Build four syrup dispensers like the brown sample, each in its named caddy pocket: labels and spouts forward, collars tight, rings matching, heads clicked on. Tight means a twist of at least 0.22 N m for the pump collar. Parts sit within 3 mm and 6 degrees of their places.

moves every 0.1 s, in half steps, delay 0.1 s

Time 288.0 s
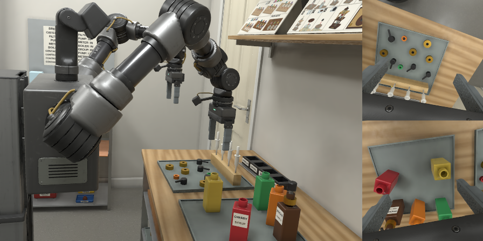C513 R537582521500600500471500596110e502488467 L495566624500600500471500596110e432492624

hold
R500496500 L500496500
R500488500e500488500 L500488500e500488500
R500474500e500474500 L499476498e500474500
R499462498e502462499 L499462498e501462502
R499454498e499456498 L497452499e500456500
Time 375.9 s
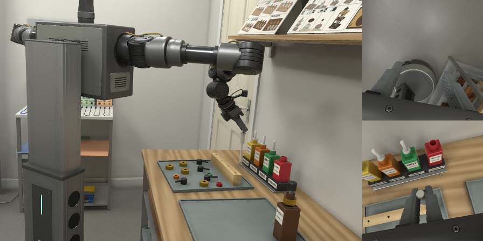C513 R576587602563577514521501402011e558510543 L344595734500600500596500529067e295507705

R611464489500534500500
R622472492499538498500
R625478493499538498500
R622480492499536498500
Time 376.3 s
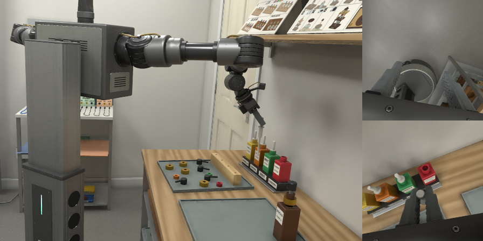C513 R596579600564577500500500400011e558505544 L344595734500600500596500529067e295507705

R606482493502532499500
R583486495499526498500
R552490499499516498500e504482541 L497498499
R522496501e503492520
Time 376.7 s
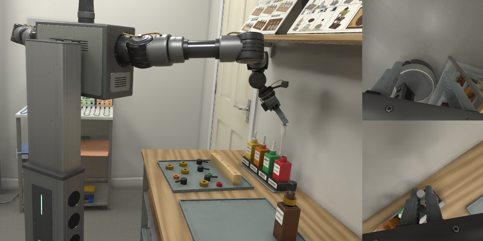C513 R618576598562577485477500403011e560502554 L344595734500600500596500528067e295507705

Re501500504
hold
hold
R500516500 L500500500
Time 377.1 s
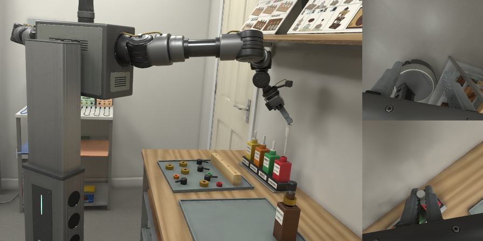C513 R621575598562577483474500403011e560501556 L344595734500600500596500529067e295506705

R501544502
R500576500e503534509
R500598500e503554509
R499598498e503560508
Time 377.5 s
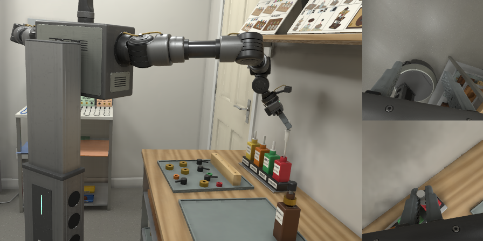C513 R621581598562577483474500403011e561504558 L344595734500600500596500529067e295506705

R499580498e501544510 L502498499
R499566498e500530513
R497562499e501524516
R497556499e500524517
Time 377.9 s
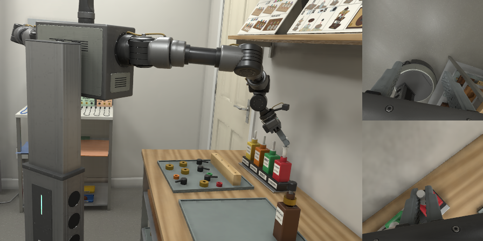C513 R621601598562577483474500403011e561514561 L344595734500600500596500528067e295507705

R500542500e499520515
R501526502e499512511 L500500500
Re502500506
hold
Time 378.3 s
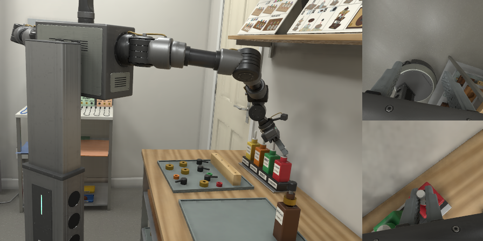C513 R621610598562576483474500403011e561518564 L344595734500600500596500528067e295506705

hold
R500502500500500500519
hold
hold
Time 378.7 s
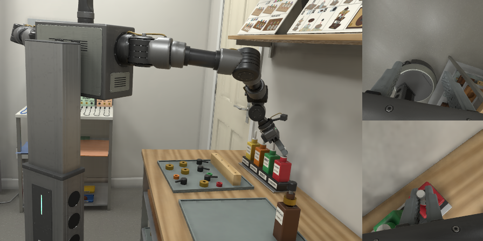C513 R621610598562576483474500403011e562517564 L344595734500600500596500529067e295507705

hold
hold
hold
R489472499501496502500
R474452498500486506526
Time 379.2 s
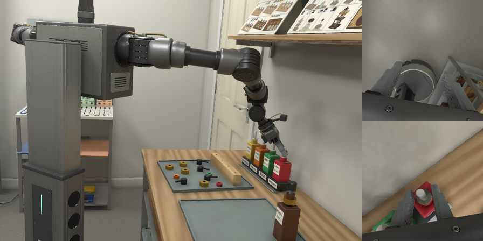C513 R621611598562577483474500403030e562517565 L344595734500600500596500529067e295507705

R437476494503466516500
R400516492502446525500
R378542491500438530500
R373548495498434530500
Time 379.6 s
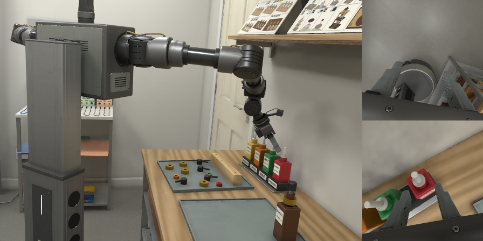C513 R609607598556583497496499400048e560514548 L344595734500600500596500528067e295507705

R373550493495434529500
R372550491491432529500
R371550487486432528500
R372548485484434527500 L500500500
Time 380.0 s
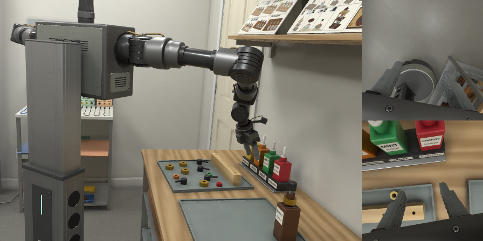C513 R583617596535592515542499409056e555516534 L344595734500600500596500529067e295507705

R373546482483434525500
R371548481480434522500
R375546480477436519500
R382544482476438517500
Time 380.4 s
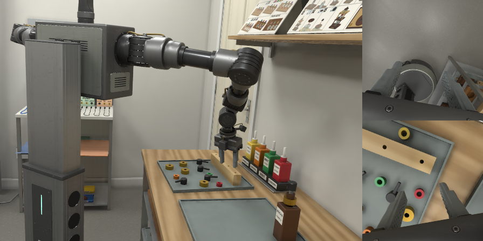C513 R557626593512598514579499438056e556518535 L344595734500600500596500529067e295507705

R406534484479448512500e514528559
R434524487484464508500e509528544
R465512491491482505500
hold
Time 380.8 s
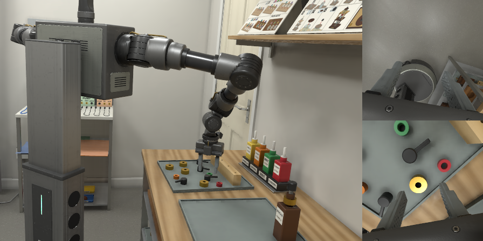C513 R537633589501600501596500471056e559523547 L344595734500600500596500528067e295506705

R498500501 L499498498
R501500502500500500500
R501504502
R500524500
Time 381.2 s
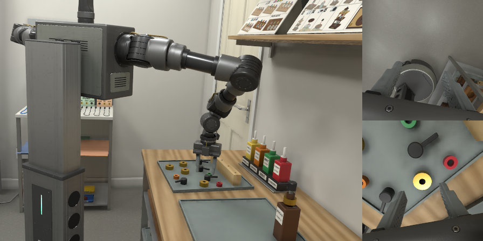C513 R535634589500600500596500474056e559524548 L344595734500600500596500528067e295507705

R500544500
R500554500
R500550500
R500540500
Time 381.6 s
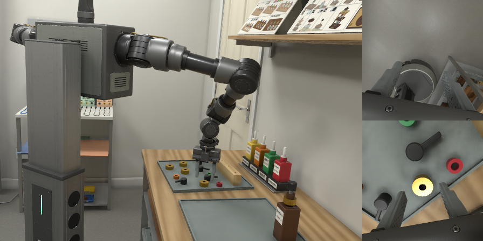C513 R535642589500600500596500474056e559527552 L344595734500600500596500529067e295507705

R500528500 L500500500
R499516498
hold
R500500500
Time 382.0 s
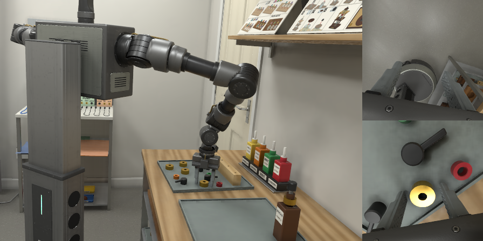C513 R535648589500600500596500474056e559531555 L344595734500600500596500529067e295507705

R500498500500500500460
R501498502500500500460
R500500500500500500460
R500500500500500500460
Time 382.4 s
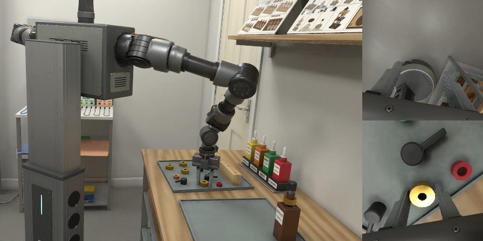C513 R535648589500600500596500474038e559531555 L344595734500600500596500529067e295507705

hold
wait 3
R513468502500496500500
R533438503500492500500
R570426507500484500500
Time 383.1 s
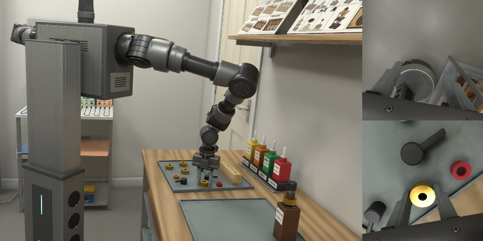C513 R536646589500600500597500475037e559530553 L344595734500600500596500529067e295507705

R601432510500476500500
R617436513500474500500
R619436514499472498500
R617438515499472498500
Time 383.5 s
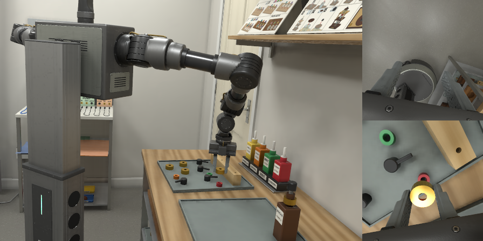C513 R551633591500600500599501487037e558521545 L344595734500600500596500529067e295507705

R617438513500474500500
R618436512500474500500e508478523
R619434514499472498500 L500500500
R617436515497472499500
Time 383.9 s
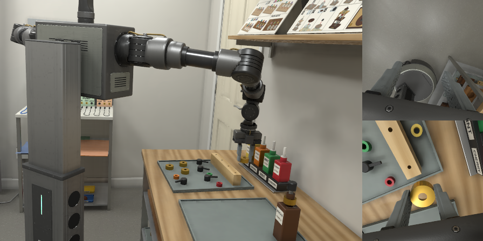C513 R579618594499600501600501509037e559517546 L344595734500600500596500529067e295506705

R619438514497472499500
R619438514499472498500
R615440513499472498500e511474611
R597450511497476499500e499482627
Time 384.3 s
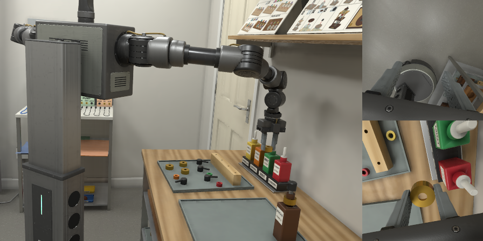C513 R604605597499600501596501529037e561513559 L344595734500600500596500529067e295506705

R578458511497482497500e494498625 L498500501
R543476508499490496500e492510575
R516490503
hold
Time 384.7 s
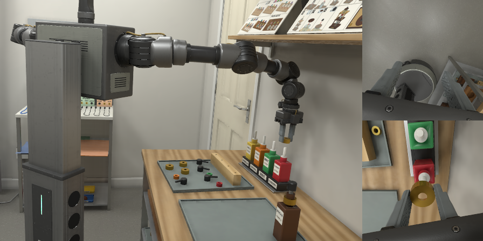C513 R619596599500600500591500541037e561512581 L344595734500600500596500529067e295507705

hold
hold
hold
R499500504
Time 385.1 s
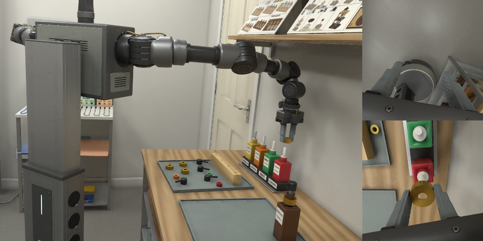C513 R619596598500600500591500541037e561512581 L344595733500600500596500528067e295507705

hold
R500500500
hold
L502500499
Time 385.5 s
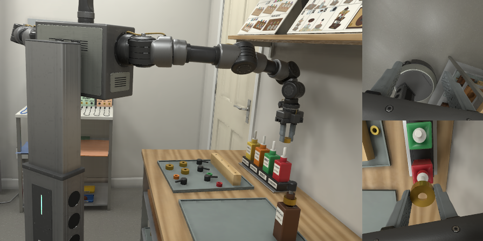C513 R619596599500600500591500541037e561512582 L344595734500600500596500529067e295507705

R500500500
R500514500
R500538500
R500552500
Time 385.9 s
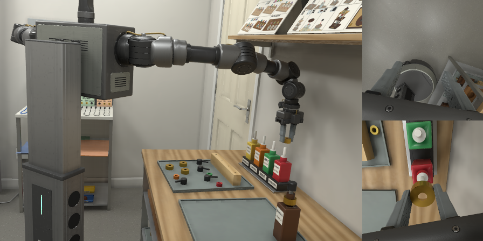C513 R619597599500600500591500541037e561513582 L344595734500600500596500529067e295507705

R501548502
R502544499
R499546498
R499544498
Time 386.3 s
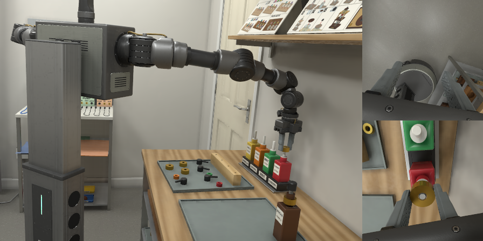C513 R619607599500600500591500541037e560520584 L344595734500600500596500528067e295507705

R501534502 L497500499
R501522502
hold
hold
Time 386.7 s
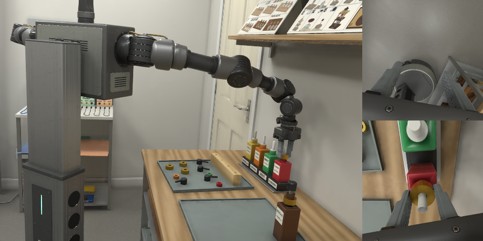C513 R619614599500600500591500541037e559525587 L344595734500600500596500528067e295507705

hold
hold
R501508502500548500500
R501508502500598500500
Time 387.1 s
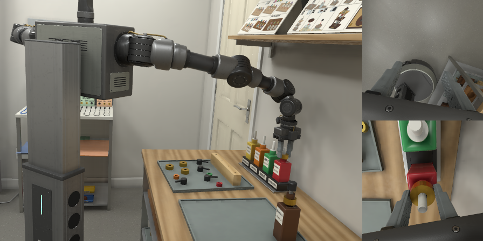C513 R619614599500600500591500541037e559525586 L344595734500600500596500528067e295507705

R501508502500622500500
R501508502500622500500
R501508502500624500500e494512506
R501508502500624500500e500502500
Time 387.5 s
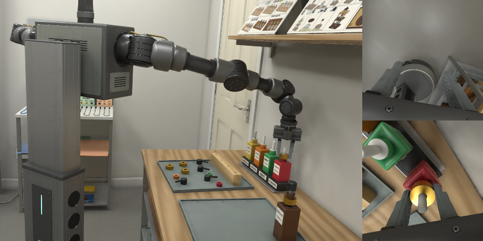C513 R619614599500600500594500466037e557531592 L344596734500600500596500529067e295507705

R500508500500622500500e499502498
R501508502500624500500e498504501
R501508502500624500500e499502498
R501508502500624500500e497504499
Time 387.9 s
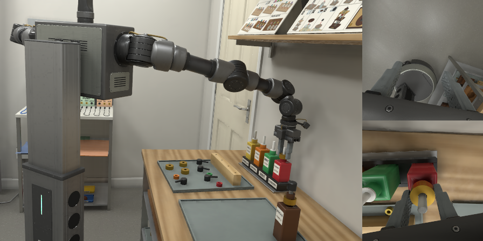C513 R619614599500600500534500406037e557531592 L344595734500600500596500528067e295507705

R501508502502624499500e500504500
R501508502500622500500e498504501
R501508502501624502500e499506503
R501508502501624502500e499502498
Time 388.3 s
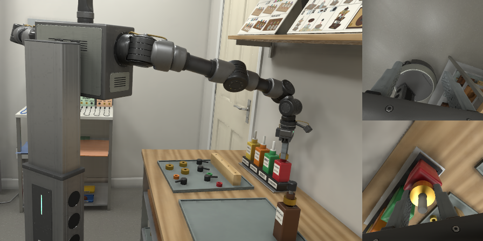C513 R619614599501600500458500409037e557531592 L344596734500600500596500529067e295507705

R501508502502624499500e501500496
R500508500502622499500e499504498
R501508502500624500500e499506503
R501508502501624502500e501504502
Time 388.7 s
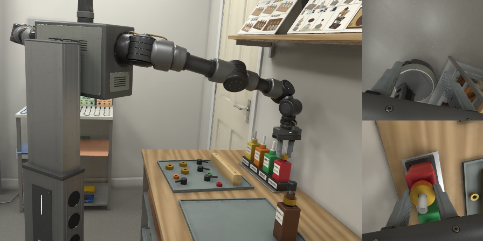C513 R619614599501600500401500485037e557531592 L344595734500600500596500529067e295506705

R500508500500624500500e501500497 L503498501
R500508500502624499500e499504498
R500508500500626500500e499502496
R500508500501624502500e500504500
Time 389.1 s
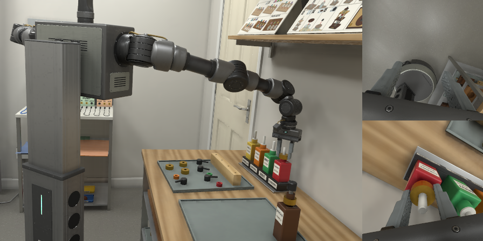C513 R619615599501600500425500566037e557531592 L344595734500600500596500529067e295507705

R500508500501624502500e498506501
R500508500500616500510e499502498 L503500501
R500508500500576500509e501500497
hold
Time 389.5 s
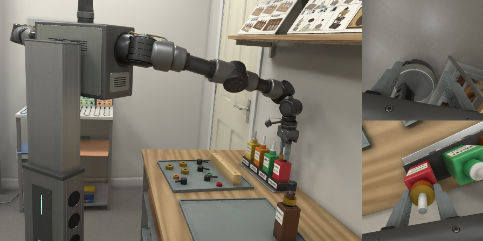C513 R619615599500600500502500600040e557531592 L344595734500600500596500529067e295507705

hold
R500496500500492500500
R498496501500452500500
R498498501500406500500
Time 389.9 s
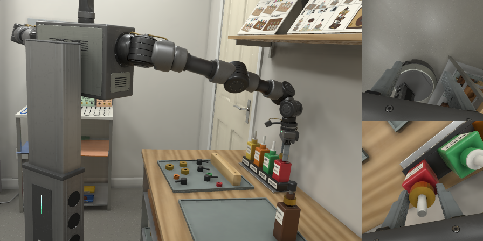C513 R620616599500600500513500599046e557531592 L344595734500600500596500529067e295507705

R500500500500382500500
R501500497500378500500
R499500498500378500500e507482483
R499500498500378500500e504494494
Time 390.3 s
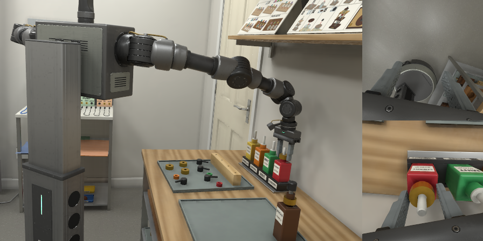C513 R619616599500600500442500581046e559526586 L344595734500600500596500529067e295507705

R499498503500378500500e500500500
R499498503500376500500e498502501
R501500502500376500500 L499500498
R500502500500376500500e499504503 L499500498
